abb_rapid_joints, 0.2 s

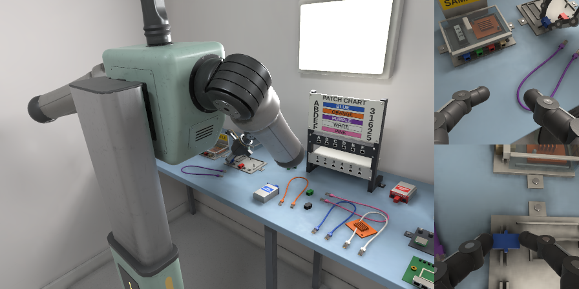R joints 41 -1 -57 67 -54 -28 110, 503 227 36, 6 64 -76, 99 6 13, 25, tips 0 -23 145, 23 89 139, 0 20 147, -23 89 139. L joints 113 135 -123 127 -50 6 141, 339 445 165, 62 -35 -70, -49 -87 0, 34, tips 0 27 145, 23 -100 131, 0 -25 147, -23 -100 131. Torso joints 842. Base. Camera -380 -638 660, 62 67 -40, 70 -70 -9
T_ROB_R: MoveAbsJ [40.6,-0.9,-57.3,66.6,-54.0,-27.5,109.7], vmax, fine, tool0;
T_ROB_R: g_MoveTo 24.8;
T_ROB_R: Set_thumb [0.0,-22.5,145.0];
T_ROB_R: Set_index [23.0,89.4,138.8];
T_ROB_R: Set_middle [0.0,19.9,146.6];
T_ROB_R: Set_ring [-23.0,89.4,138.8];
T_ROB_L: MoveAbsJ [112.6,134.9,-122.5,126.6,-50.3,5.9,140.8], vmax, fine, tool0;
T_ROB_L: g_MoveTo 34.4;
T_ROB_L: Set_thumb [0.0,26.9,145.0];
T_ROB_L: Set_index [23.0,-100.4,131.1];
T_ROB_L: Set_middle [0.0,-25.1,146.7];
T_ROB_L: Set_ring [-23.0,-100.4,131.1];
Set_torso [842.5];
Set_base [0.0,0.0,0.0];

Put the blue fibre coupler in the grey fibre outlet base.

T_ROB_R: MoveAbsJ [40.4,-0.9,-57.5,66.0,-53.4,-27.2,109.0], vmax, fine, tool0;
T_ROB_R: g_MoveTo 9.9;
T_ROB_R: Set_thumb [0.0,-19.5,145.0];
T_ROB_R: Set_index [23.0,90.4,137.9];
T_ROB_R: Set_middle [0.0,15.8,145.4];
T_ROB_R: Set_ring [-23.0,90.4,137.9];
T_ROB_L: g_MoveTo 34.1;
T_ROB_L: Set_thumb [0.0,27.1,144.9];
T_ROB_L: Set_index [23.0,-103.5,128.1];
T_ROB_L: Set_middle [0.0,-25.4,147.0];
T_ROB_L: Set_ring [-23.0,-103.5,128.1];
Set_base [0.0,0.2,0.0];
